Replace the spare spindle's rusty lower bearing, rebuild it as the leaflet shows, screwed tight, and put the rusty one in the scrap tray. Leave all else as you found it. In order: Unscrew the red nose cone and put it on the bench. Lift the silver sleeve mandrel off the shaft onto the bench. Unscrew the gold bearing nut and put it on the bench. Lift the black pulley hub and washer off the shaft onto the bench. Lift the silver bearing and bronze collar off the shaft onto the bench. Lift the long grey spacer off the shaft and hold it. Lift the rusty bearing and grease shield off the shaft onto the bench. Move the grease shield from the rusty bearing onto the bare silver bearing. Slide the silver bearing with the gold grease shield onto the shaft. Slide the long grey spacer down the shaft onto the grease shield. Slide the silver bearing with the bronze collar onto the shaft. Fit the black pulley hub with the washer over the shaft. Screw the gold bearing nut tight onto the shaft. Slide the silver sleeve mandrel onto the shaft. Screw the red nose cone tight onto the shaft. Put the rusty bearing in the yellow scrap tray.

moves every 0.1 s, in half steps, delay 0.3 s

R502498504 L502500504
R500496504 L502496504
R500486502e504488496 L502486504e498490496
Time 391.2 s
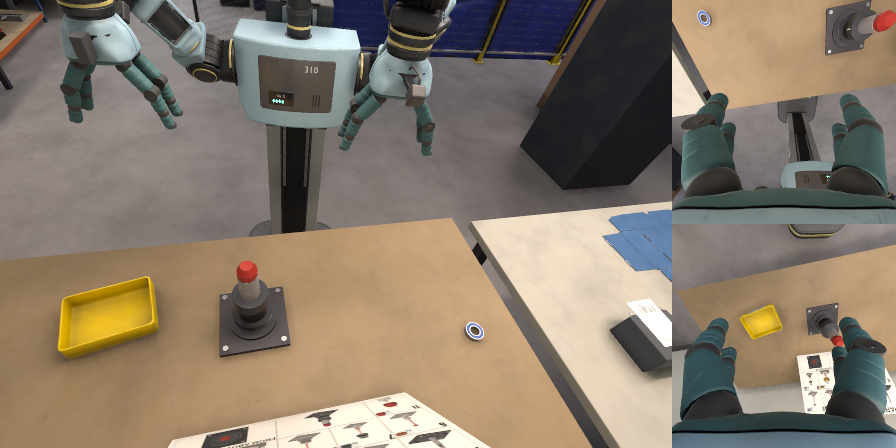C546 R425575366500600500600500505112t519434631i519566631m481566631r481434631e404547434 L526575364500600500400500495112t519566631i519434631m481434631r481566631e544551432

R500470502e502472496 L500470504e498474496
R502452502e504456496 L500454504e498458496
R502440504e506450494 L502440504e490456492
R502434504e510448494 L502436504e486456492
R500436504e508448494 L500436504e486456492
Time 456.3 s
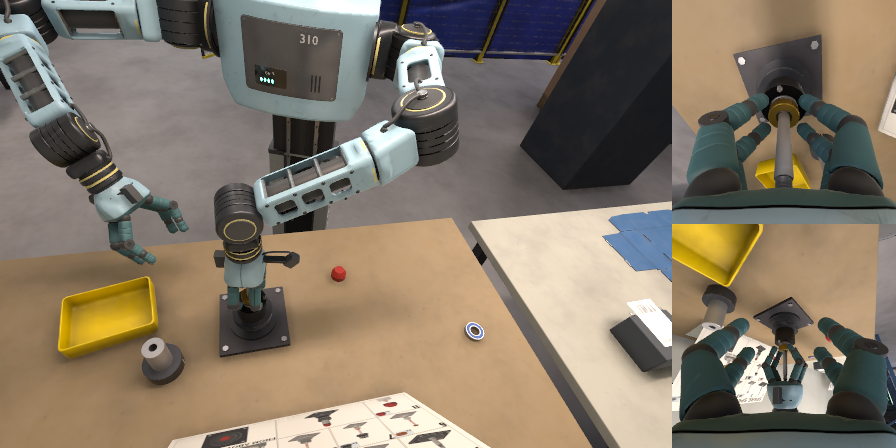C546 R428635350551584479538500593070t519456631i519543631m481543631r481457631e360563422 L472647332500600500492500400030t518523631i519476631m481477631r481523631e539565359

L502498502500638500500e498502500
L502498502500638500500
L502498502500638500500
L503498504500638502500
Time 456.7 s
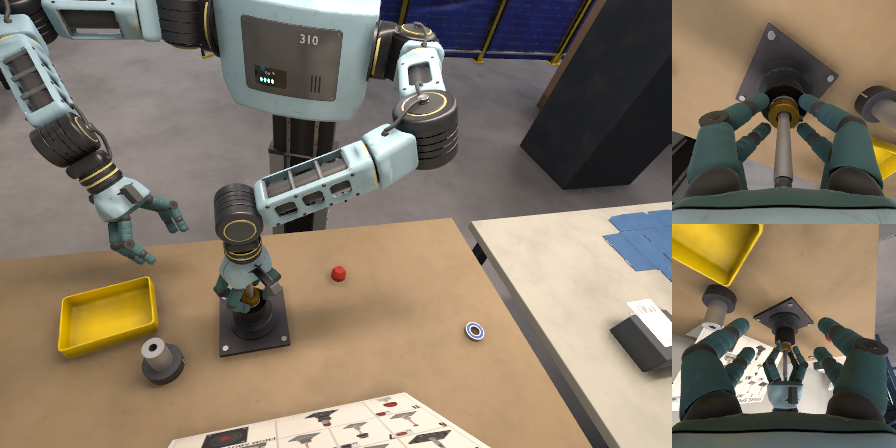C546 R428635350551584479538500593070t519457631i519543631m481543631r481457631e360563422 L472647332500600500421501438030t518523631i519477631m481477631r481523631e539566359

L502498502500638502500
L502500502500638500500
L502500502500638500500
L502500502500638500500
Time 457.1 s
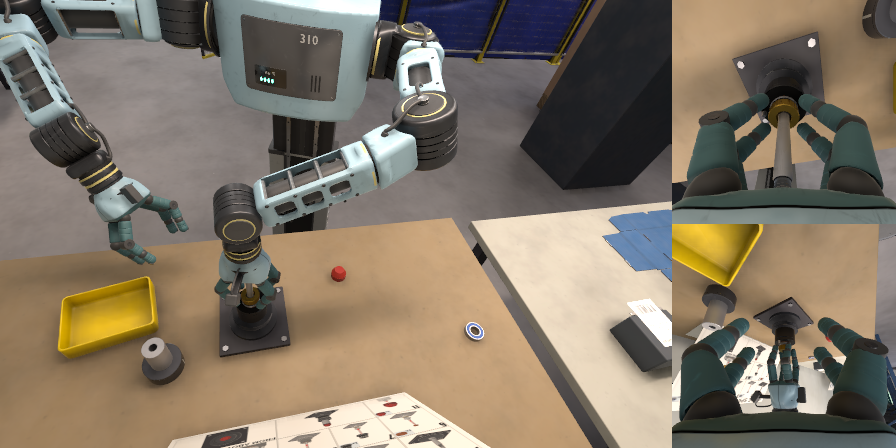C546 R428635350551584479538500593070t519456631i519543631m481543631r481457631e360563422 L472647332501600500401501516030t518523631i519477631m481477631r481523631e539567359

L502498502500638500500
L502498502500638500500
L502498502500638500500e498498500
L502500502500638500500
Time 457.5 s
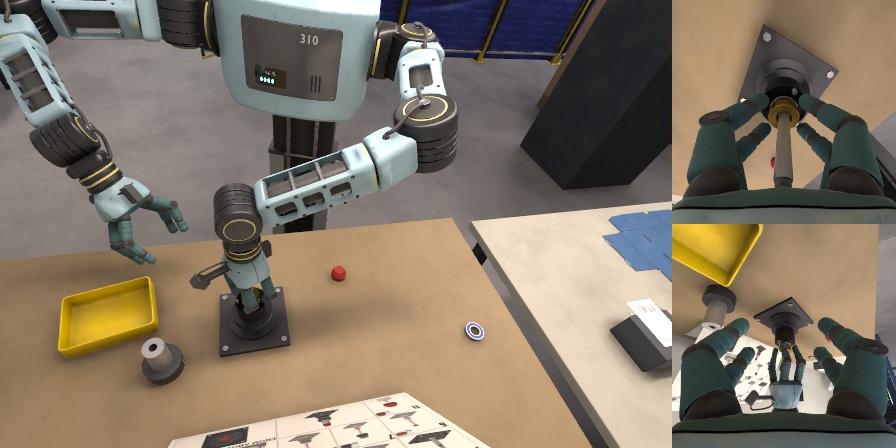C546 R428635350551584479538500593070t519456631i519543631m481543631r481457631e360563422 L472647332501600500445500583030t518523631i519477631m481477631r481523631e540568359

L502500502500640500500
L502498502502640500500
L502498502502632500500
L502498502500592500500
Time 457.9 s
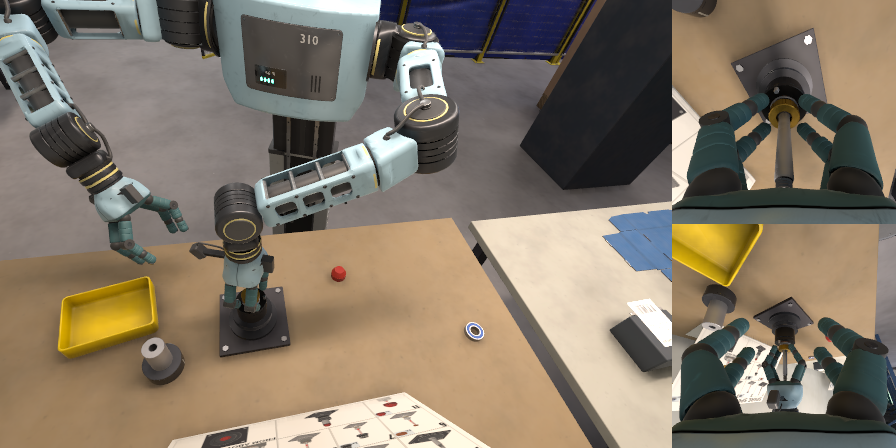C546 R428635350551584479538500593070t519456631i519543631m481543631r481457631e360563422 L472647332500600499524500597030t518523631i519477631m481477631r481523631e540568359

L503500504500548500500
hold
hold
hold
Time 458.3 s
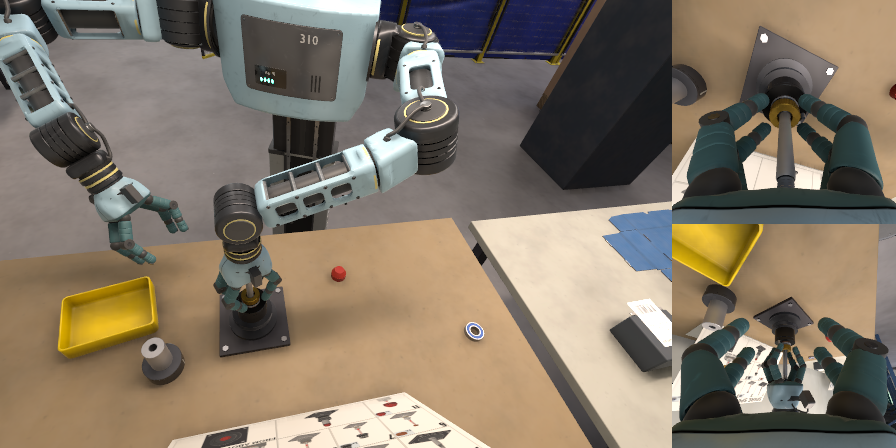C546 R428635350551584479538500593070t519456631i519543631m481543631r481457631e360563422 L472647332500600500584500554030t518523631i519477631m481477631r481523631e540569359

Lt500495500i500507499m500505500r500495500
Lt500489500i500513499m500511500r500489500
Lt500489500m500511500r500489500
Lt500499499i500503499m500502499r500497499
Lt500497498i500507497m500507497r500493497
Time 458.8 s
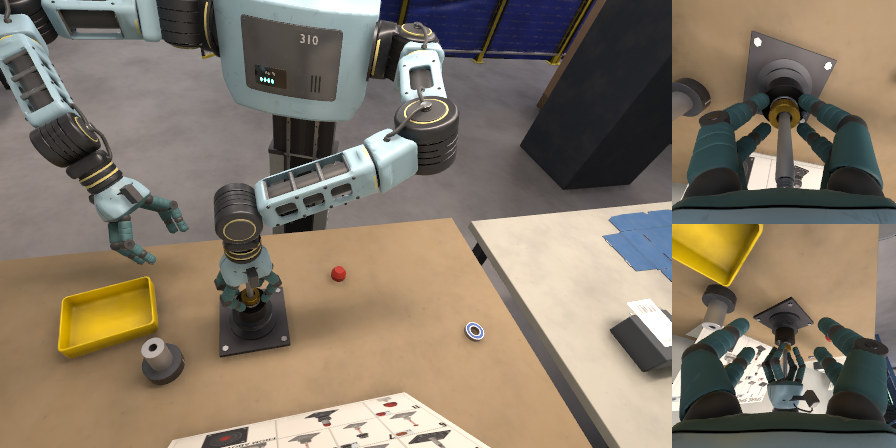C546 R428635350551584479538500593070t519456631i519543631m481543631r481457631e360563422 L472647332500600500588500548028t518522631i519478631m481478631r481523631e540569359

Lt500492496i500514494m500513494r500486494
L502498502500492500500t500490496i500516493m500516494r500484493
L504496501500454500500m500514495
L504496501500408500500i500513494
L504496501498376500500m500513494
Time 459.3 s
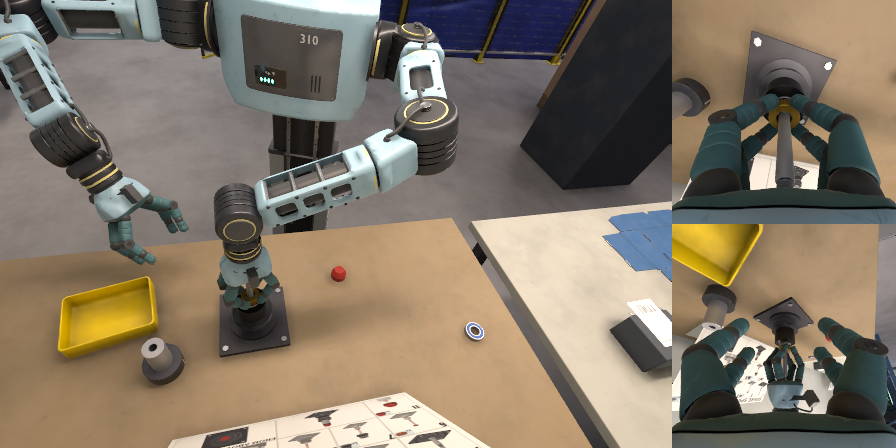C546 R428635350551584479538500593070t519457631i519543631m481543631r481457631e360563422 L472647332500600500588500548010t519514630i519488630m481486630r481515630e540569359

L504496501498364500500
L504496501498362500500e498492500
L504496501500360502500
L504496501500360502500
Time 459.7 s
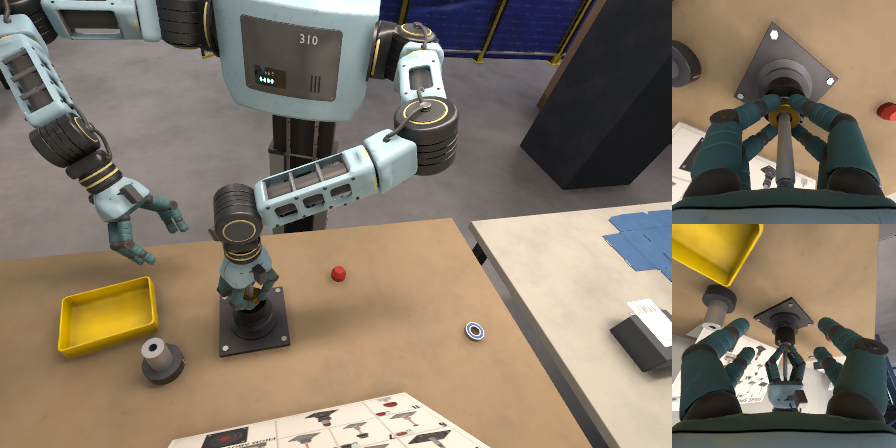C546 R428635350551584479538500593070t519456631i519543631m481543631r481457631e360563422 L472647332501600500560500580007t519512629i519489630m481487630r481514630e540569359

L502496502500360502500
L503496504500360500500
L503496504500360500500
L503496504498360500500
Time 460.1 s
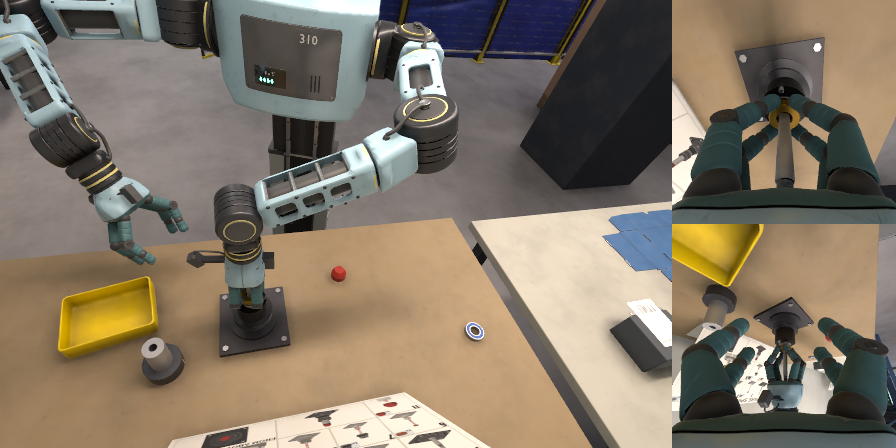C546 R428635350551584479538500593070t519457631i519543631m481543631r481457631e360563422 L472647332500600500482500598007t519512629i519489630m481487630r481514630e540568359

L503496504498360500500e494492499
L503496504500360500500
L503496504500360500500
L502496502500360500500
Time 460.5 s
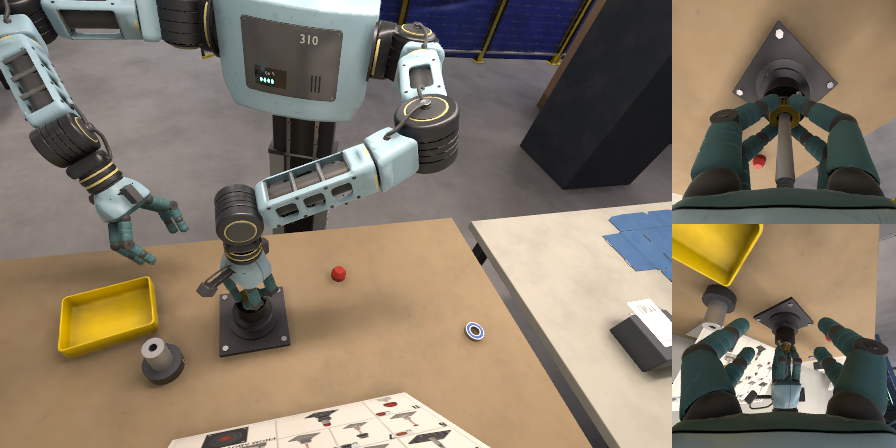C546 R428635350551584479537500593070t519456631i519543631m481543631r481457631e360563422 L472647332500600500415500552007t519512629i519489630m481487630r481514630e540568359

L502496502500360500500
L502496502500360500500
L500496502500360500500e492490499
L500496502500360500500
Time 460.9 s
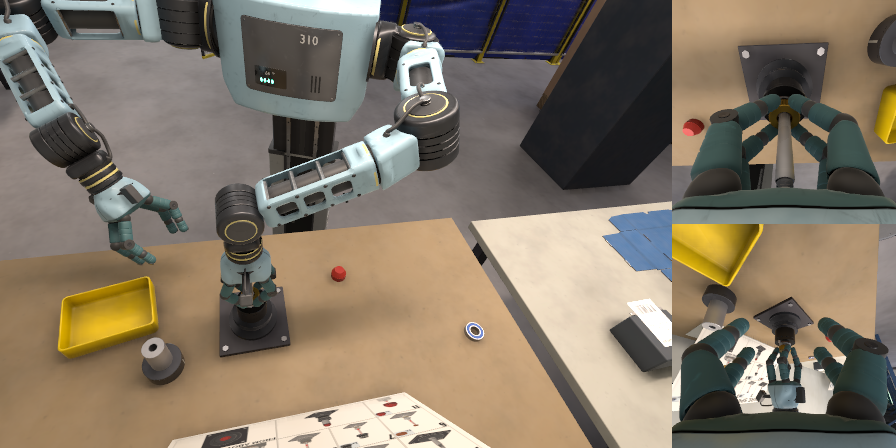C546 R428635350551584479537500593070t519456631i519543631m481543631r481457631e360564423 L472647332500600500404500472007t519512629i519489630m481487630r481514630e540566359

L500496502500360500500
L500496502500360500500
L500496502500360500500
L502496502500360500500
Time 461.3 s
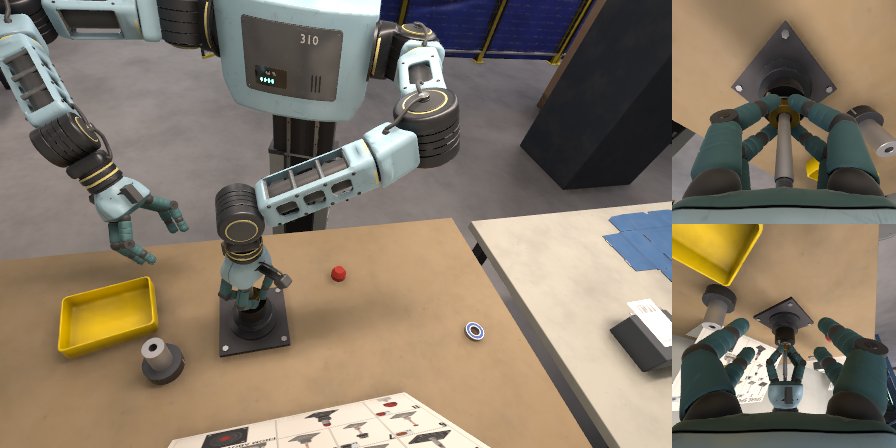C546 R428634350551584479538500593070t519456631i519543631m481543631r481457631e360563422 L472647332500600500456500410006t519511629i519489630m481487630r481514630e539565359

L502496500500360500500
L502496500500360500500
L502496500500368500500
L502496500500406500500
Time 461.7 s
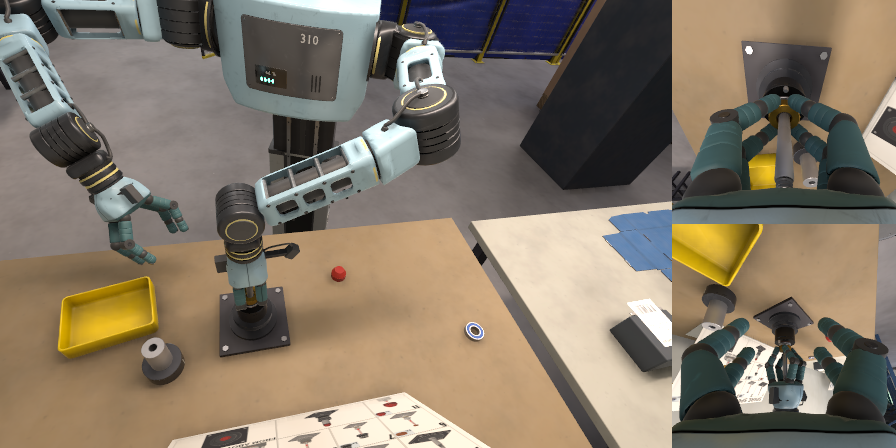C546 R428635350551584479538500593070t519456631i519543631m481543631r481457631e360563422 L472647332500600500537500407006t519511629i519489630m481487630r481514630e539564359

L502496500500450500500
hold
hold
hold
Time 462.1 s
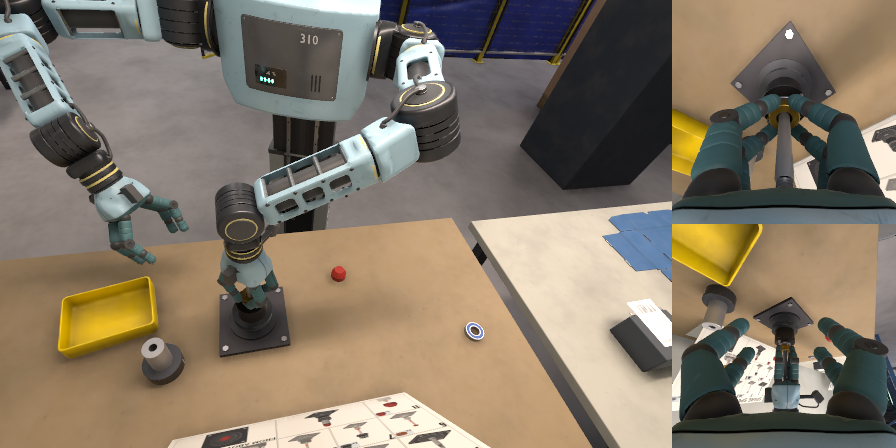C546 R428634350551584479538500593070t519456631i519543631m481543631r481457631e360563422 L472647333500600500591500459006t519511629i519489630m481487630r481514630e538563359

L502496500500504500500i500513494r500486494
L502496500500508500500t499498499i500507496m500508496r500491496
L502496500500510500500t499506501i500497500m500498500r500501500
L502496500500516500500t499511502i500489501m500491501r500508501
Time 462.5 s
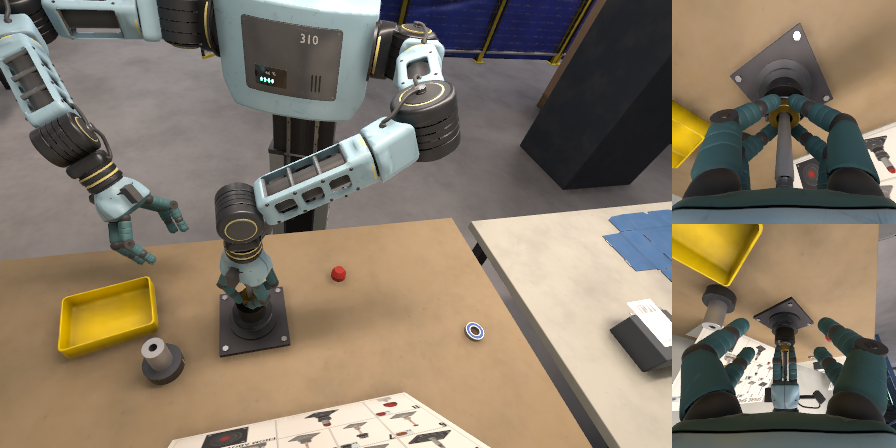C546 R428635350551584479538500593070t519456631i519543631m481543631r481457631e360563422 L472647333500600500594500466006t519511629i519489630m481487630r481514630e538563359

L504498499500552500500t500511502i500488501m500490501r500509501
L504500501500594500500t500508501i500489501m500491501r500509501
L505500503500626500500t500503501i500495501m500496501r500504501e500504500
L503498504500636500500i500499500r500501500
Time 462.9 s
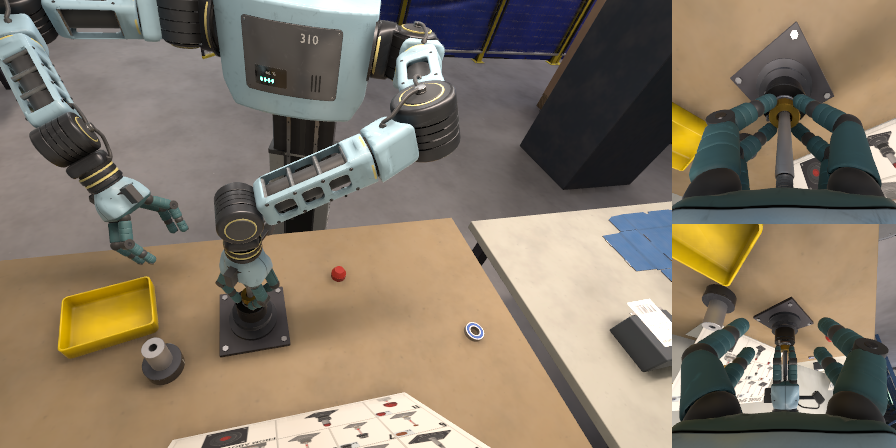C546 R428634350551584479538500593070t519456631i519543631m481543631r481457631e360563422 L472647332500600500591500459020t518519630i519483630m481483630r481518630e538563359

L503498504498638500500t500499500i500501500
L501500504498638500500
L502500502500638500500
L502500502500638500500
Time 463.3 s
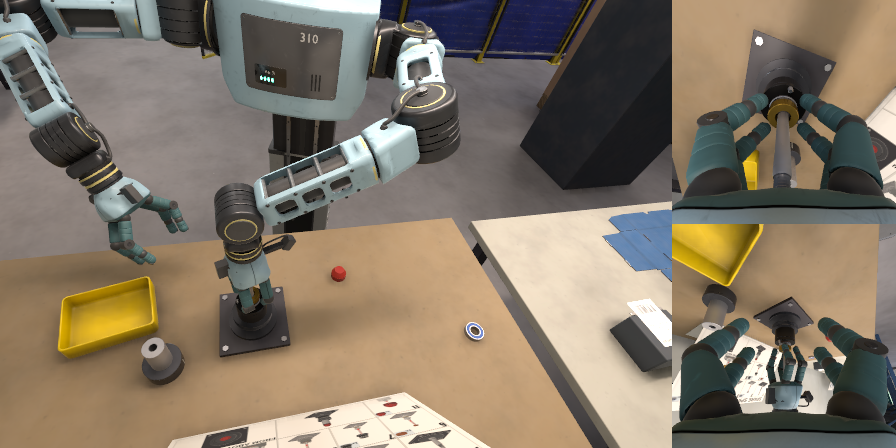C546 R428634350551584479538500593070t519456631i519543631m481543631r481457631e360563422 L472647332500600500543500409032t518524631i519476631m481477631r481523631e539563359

L502498502500638500500
L502498502500638500500
L502498502500638500500
L502498502500638500500
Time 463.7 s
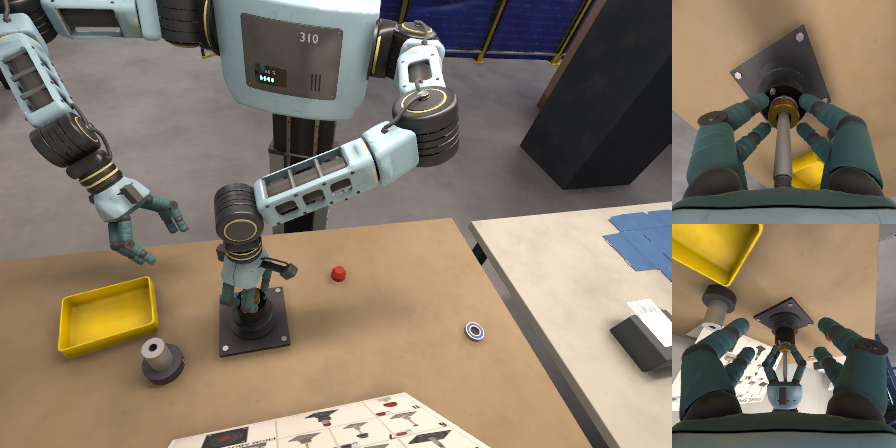C546 R428635350551584479538500593070t519456631i519543631m481543631r481457631e360563422 L472647332500600500462500407030t519523631i519477631m481477631r481523631e539565359

L503498504500638500500
L503500504500638502500
L502500502500638502500
L502500502500638502500
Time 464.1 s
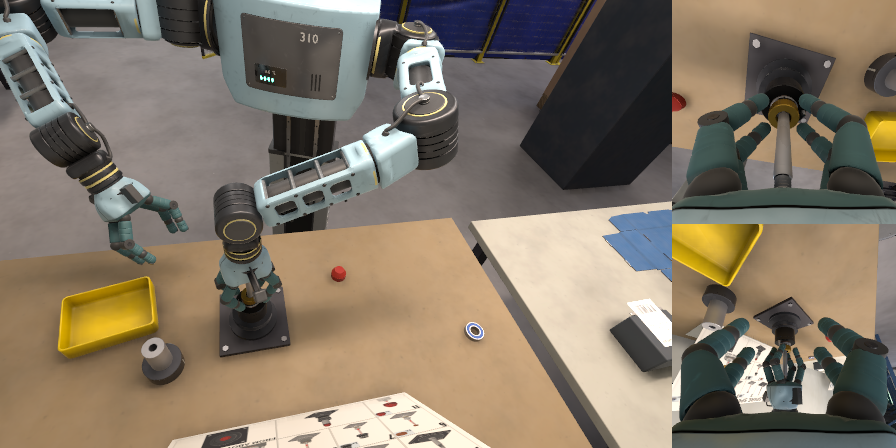C546 R428635350551584479538500593070t519456631i519543631m481543631r481457631e360563422 L472647332500600500406501465030t519523631i519477631m481477631r481523631e539566359

L502498502498638500500
L502498502500638500500
L502498502500638500500e498500500
L502498502500638500500
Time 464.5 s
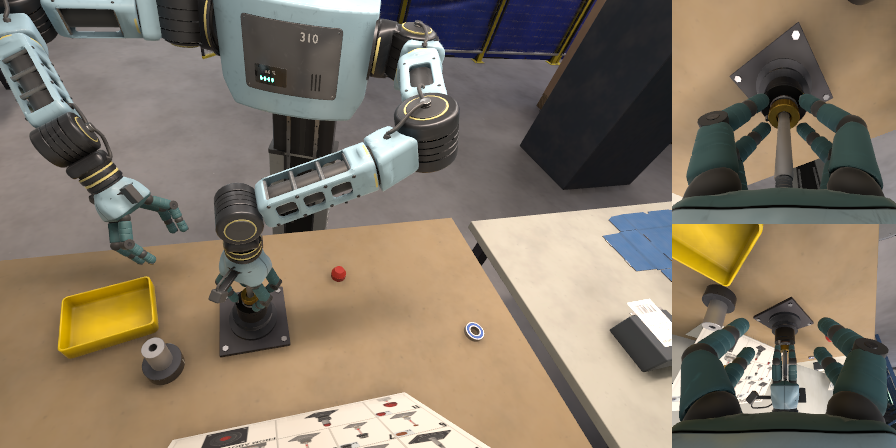C546 R428635350551584479538500593070t519456631i519543631m481543631r481457631e360563422 L472647332500600500411500545030t519523631i519477631m481477631r481523631e540567359

L502498502500638500500
L502498502500638500500
L502500502500638500500
L504500501500640500500
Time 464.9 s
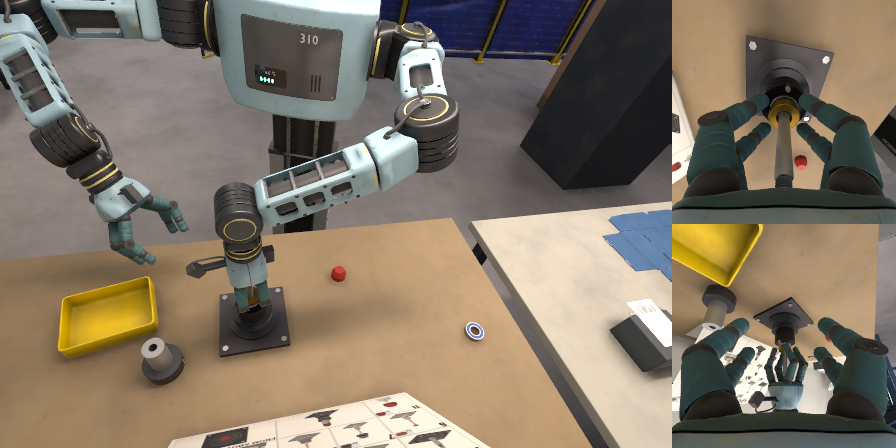C546 R428635350551584479537500593070t519456631i519543631m481543631r481457631e360563422 L472647332500600500472500596030t519523631i519477631m481477631r481523631e540568359

L504500501500638500500
L502498502500630500500
L503498504500592500500
L503498504500550500500
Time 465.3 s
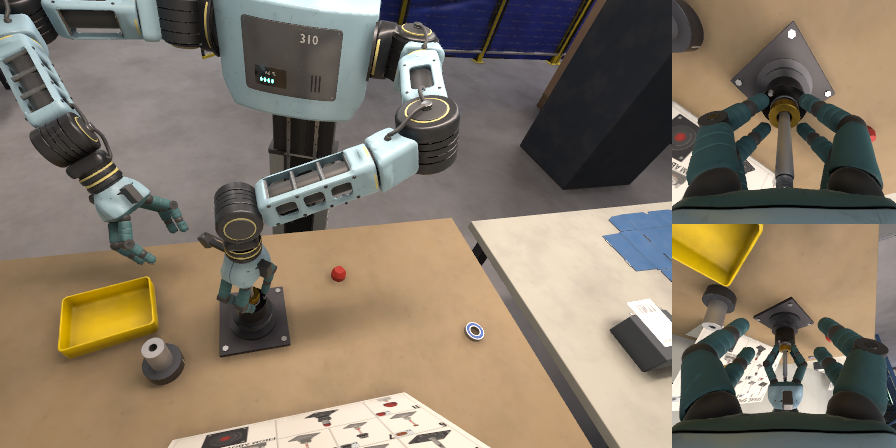C546 R428635350551584479538500593070t519456631i519543631m481543631r481457631e360563422 L472647332500600500552500585030t519523631i519477631m481477631r481523631e540568359

L502500502
hold
hold
Lt500494500i500506500m500506500r500495500
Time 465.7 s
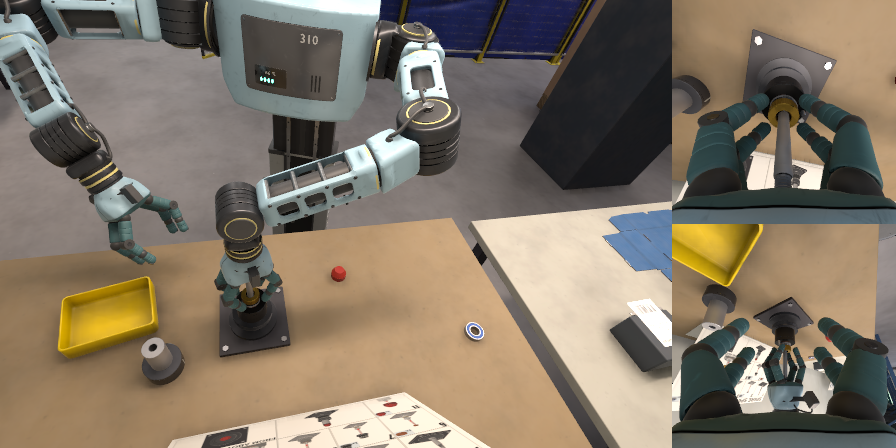C546 R428635350551584479538500593070t519456631i519543631m481543631r481457631e360563422 L472647332500600500587500549030t519523631i519477631m481477631r481523631e541569359

Lt500488500i500512500m500512500r500488500
Lt500489500i500512500m500512500
Lt500497499i500504499m500505499r500496499
Lt500495497i500507496m500507496r500493497
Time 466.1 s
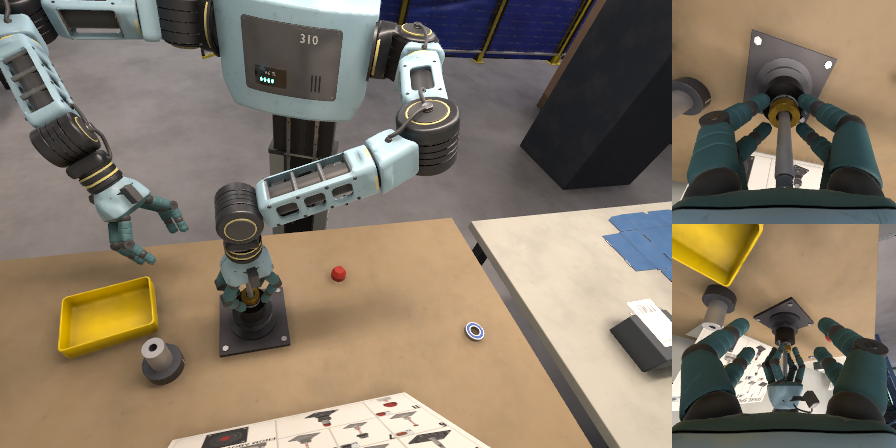C546 R428635350551584479538500593070t519456631i519543631m481543631r481457631e360563422 L472647332500600500588500548024t519520631i519479631m481479631r481521631e541569359

Lt500493496i500511494m500510494r500491495
L502498502500492500500i500510496m500510496
L501496504500452500500m500507497r500493497
L501496504500408500500e496494501
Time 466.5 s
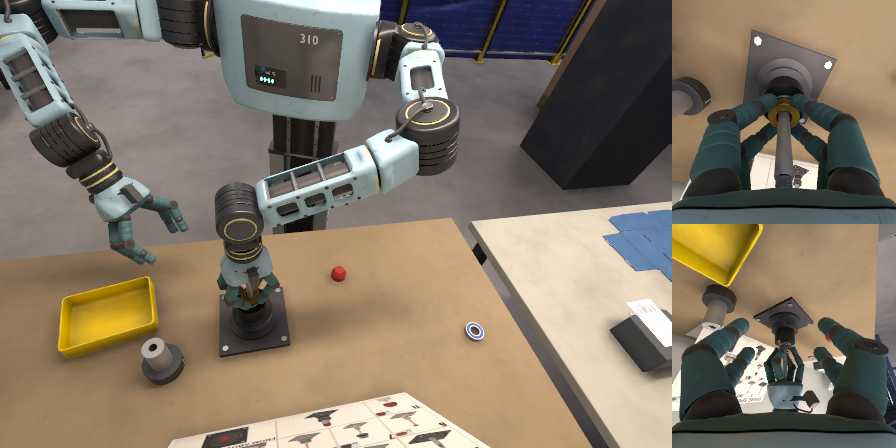C546 R428635350551584479538500593070t519456631i519543631m481543631r481457631e360563422 L472647332500600500588500548013t519515631i519486630m481487630r481514630e541569359

L501496504500376500500
L501496504500364500500t500494498i500510496m500510496r500491496
L501496504500362500500t500493497i500512495m500512495r500489495
L501496504500360500500t500492496i500513494m500513494r500487494
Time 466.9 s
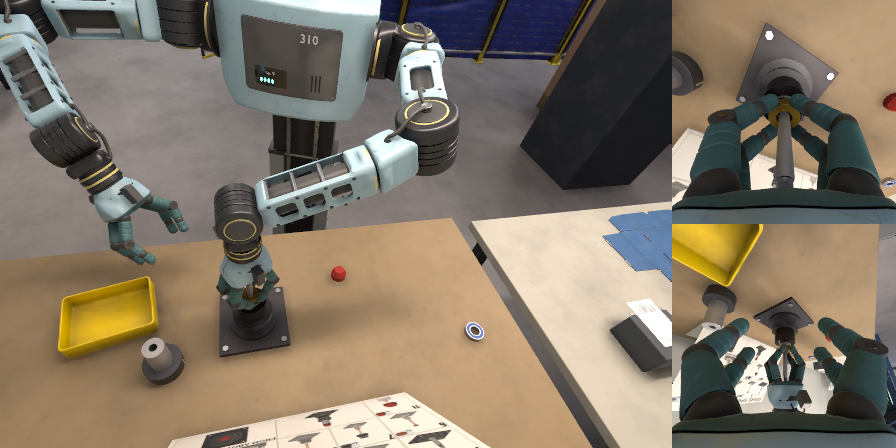C546 R428635350551584479538500593070t519457631i519543631m481543631r481457631e360563422 L472647332500600500567500574010t519514630i519487630m481488630r481513630e540569359

L501496504500360500500e498494500
L501496504498360500500t499493497
L500496502498360500500r500488495
L500496502498360500500
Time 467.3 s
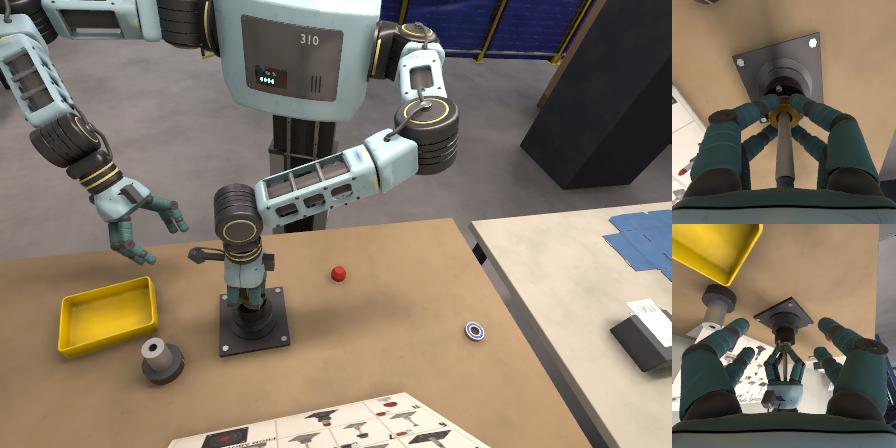C546 R428635350551584479537500593070t519456631i519543631m481543631r481457631e360563422 L472647332501600501491499600008t519512629i519488630m481488629r481512629e540568359

L500496502500360500500
L500496502500360500500
L500496502500360500500
L500496502498360500500
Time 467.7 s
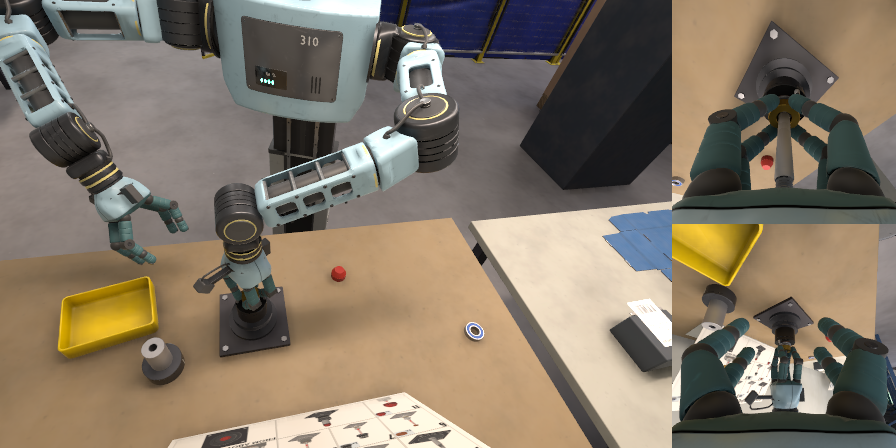C546 R428634350551584479538500593070t519456631i519543631m481543631r481457631e360564423 L472647332500600500420500561008t519512629i519488630m481488629r481512629e540567359

L500496502498360500500e496486501
L500496502498360500500
L500496502500360500500
L502496502500360500500
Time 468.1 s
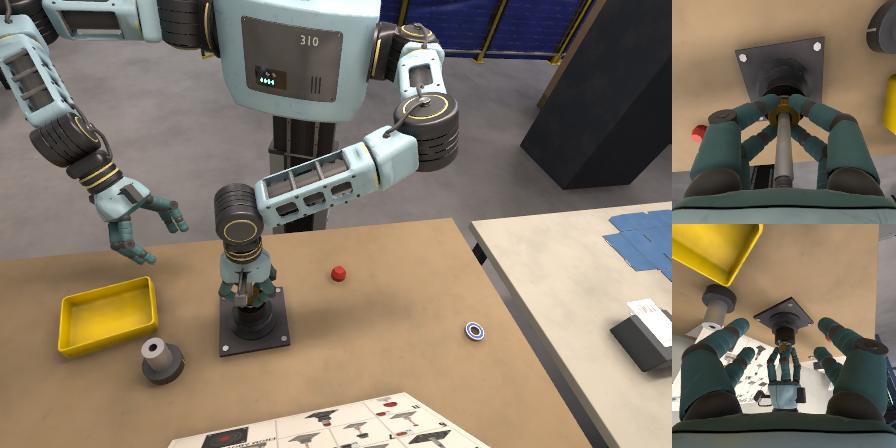C546 R428635350551584479538500593070t519456631i519543631m481543631r481457631e360564423 L472647332500600500402500482008t519512629i519488630m481488629r481512629e540567359

L502496502500360500500
L502496502500360500500
L502496502500360500500
L502496502500360500500
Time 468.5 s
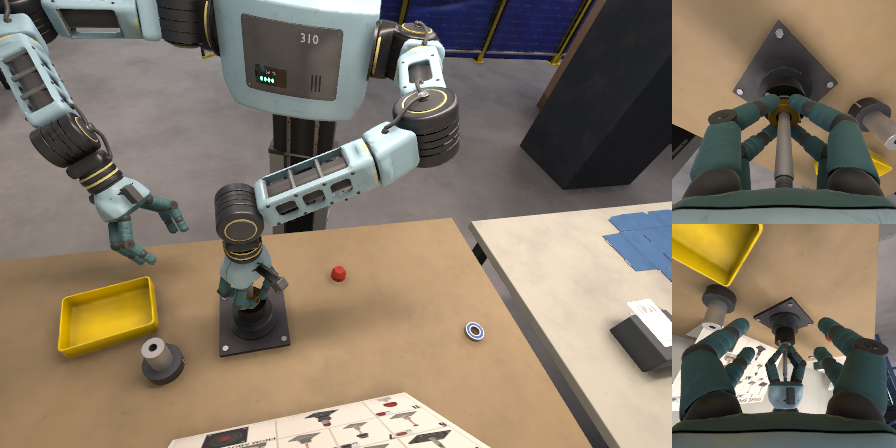C546 R428635350551584479538500593070t519456631i519543631m481543631r481457631e360563422 L472647332500600500448500415008t519512629i519488630m481488629r481512629e539565359

L502496502500360498500
L502496502500360500500
L502496502500360500500e492488501
L502496502500368500500
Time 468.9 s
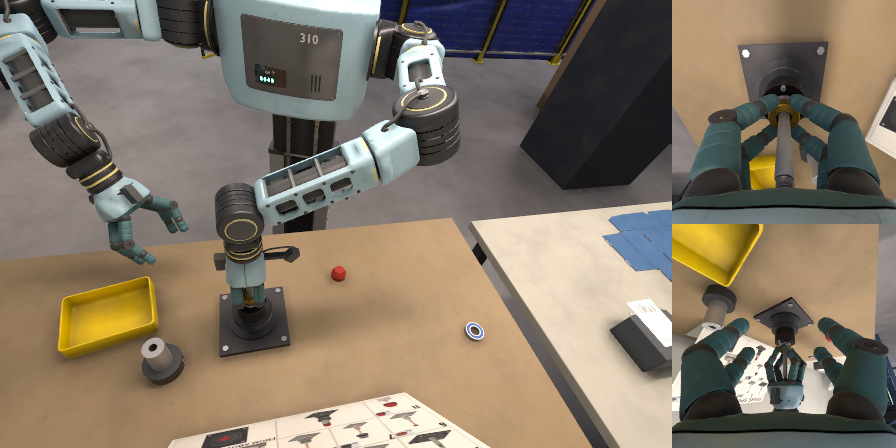C546 R428635350551584479538500593070t519456631i519543631m481543631r481457631e360563422 L472647332500600500528500404008t519512629i519488630m481488629r481512629e539564359

L502496502500406500500
hold
hold
Lt500496499i500507497m500507497r500493497
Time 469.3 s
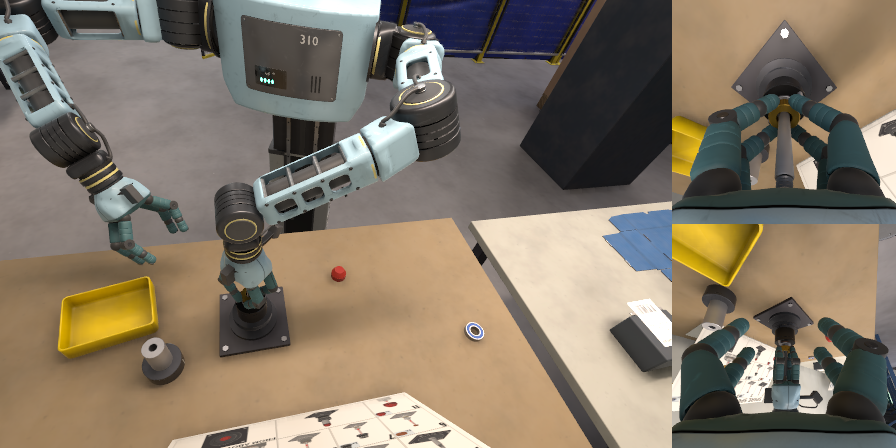C546 R428635350551584479537500593070t519457631i519543631m481543631r481457631e360564423 L472647332500600500589500454008t519512629i519488629m481489629r481512629e538562359

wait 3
L503496504500502500500t499497499i500506498m500506498r500495498
L503496504500506500500t499502501i500500499m500499500r500501500
L503496504500508500500t499508501i500492501m500492501r500508501
L502496502500516500500t499510501i500490501m500489501r500510501
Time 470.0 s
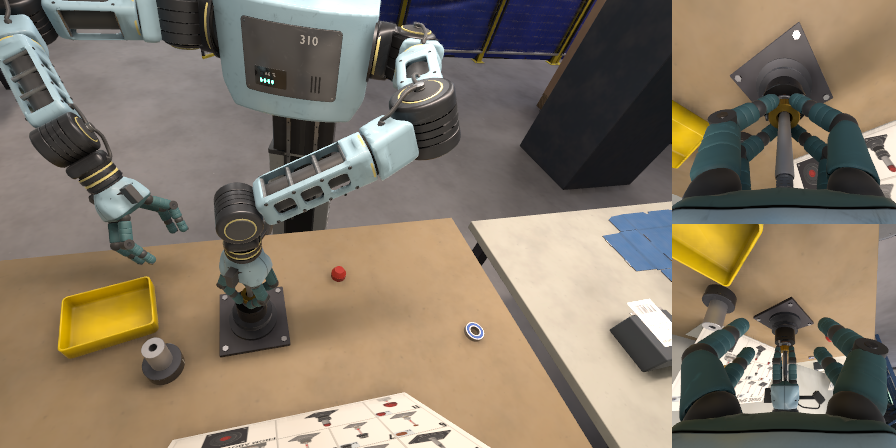C546 R428635350551584479538500593070t519457631i519543631m481543631r481457631e360564423 L472647332500600500594500465009t519513629i519487630m481488629r481512629e538562359

L502498502500548500500t500510501i500490501m500489501r500510501
L502500502500588500500t500505501i500495501m500494501r500506501
L502500502500616500500t500501501r500502501
L502498502500628500500t500499500
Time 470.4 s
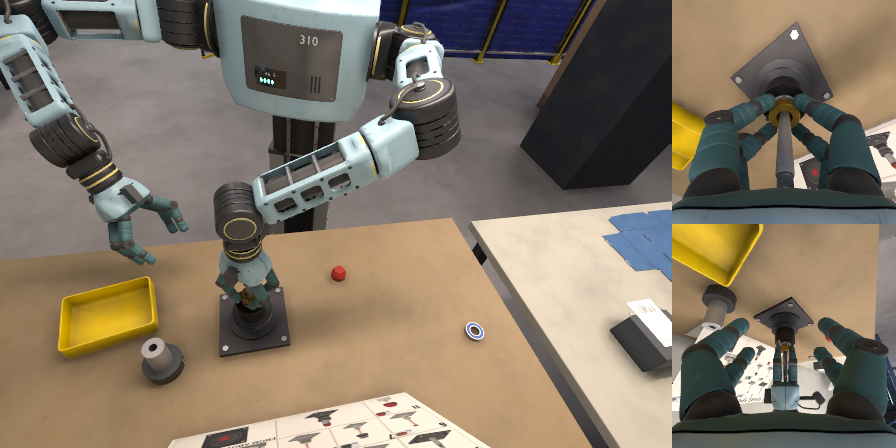C546 R428635350551584479537500593070t519456631i519543631m481543631r481457631e360564423 L472647332500600500592500461021t519519631i519482630m481482630r481518630e538562359

L502498502500630500500
L503498504500632500500
L503500504500632500500
L503500504500630502500
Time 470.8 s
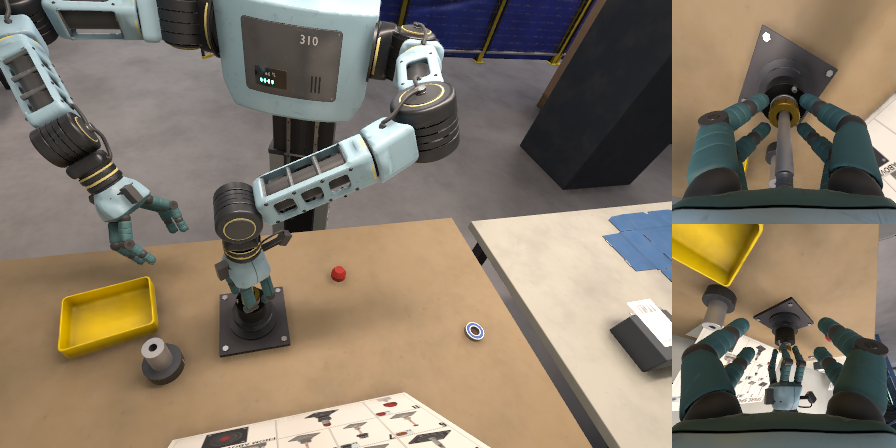C546 R428635350551584479538500593070t519456631i519543631m481543631r481457631e360564422 L472647332500600500555500416031t519524632i519477631m481476631r481523631e538563359

L502500502500630502500
L502498502500630502500e500500498
L502498502500632500500
L502498502498632500500
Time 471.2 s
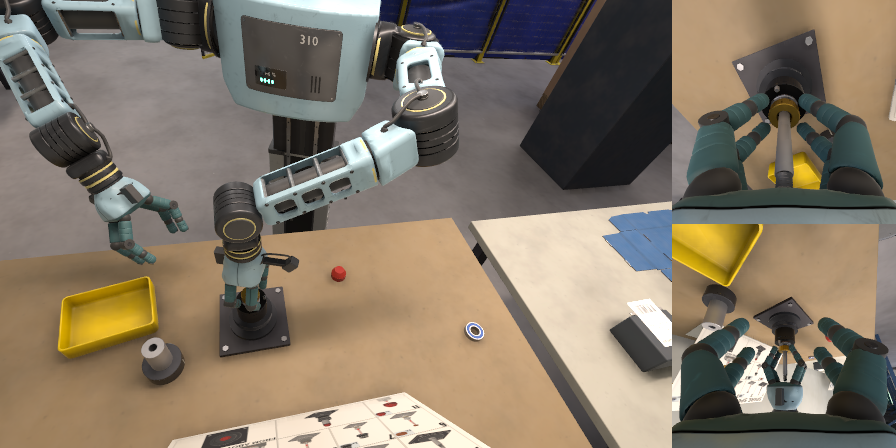C546 R428635350551584479538500593070t519457631i519543631m481543631r481457631e360564423 L472647332500600500480500402030t519523631i519477631m481476631r481523631e539565359

L503500504500630500500
L503500504500630500500
L502500502500630500500
L502498502500632502500
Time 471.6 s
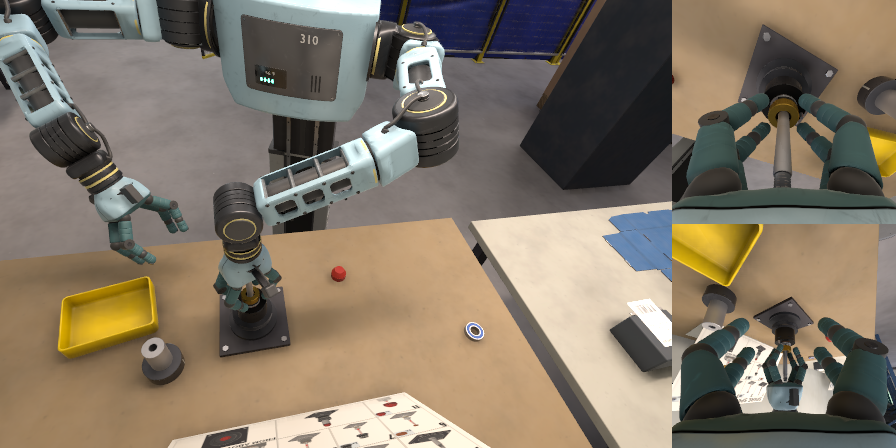C546 R428635350551584479538500593070t519456631i519543631m481543631r481457631e360563422 L472647332500600501416500445030t519523631i519477631m481476631r481523631e539565359

L502498502500632502500
L502498502500630502500
L502500502500630502500
L502498502500630500500
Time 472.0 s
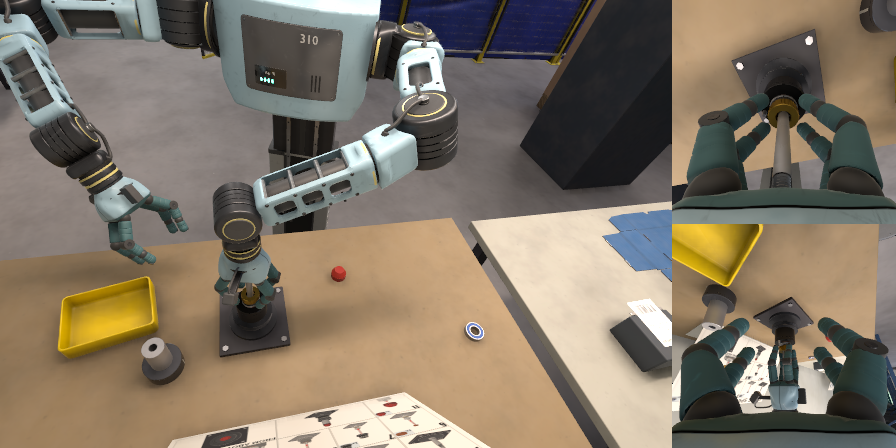C546 R428635350551584479538500593070t519456631i519543631m481543631r481457631e360563422 L472647332501600500402501520030t519523631i519477631m481476631r481523631e539567359

L502498502500630500500
L502498502500630500500
L502500502500632502500
L504500501500624502500e500496500
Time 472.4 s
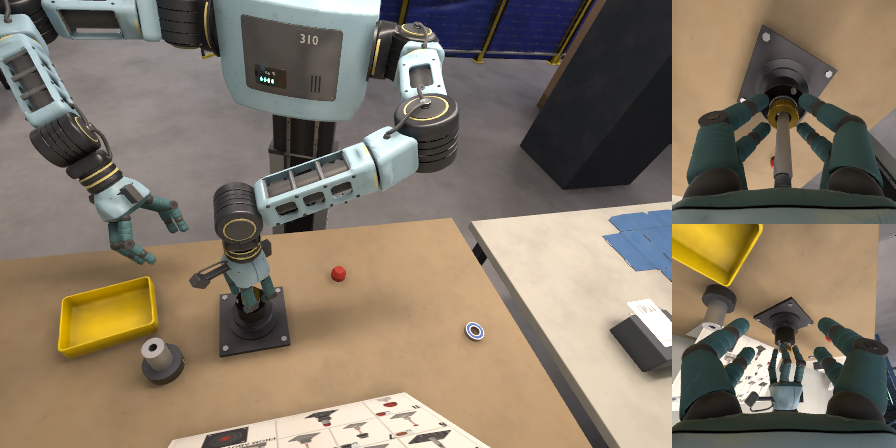C546 R428635350551584479538500593070t519456631i519543631m481543631r481457631e360563422 L472647332500600500444500583030t519523631i519477631m481476631r481523631e540568359

L504500501500588502500
L502498502500546500500
hold
hold
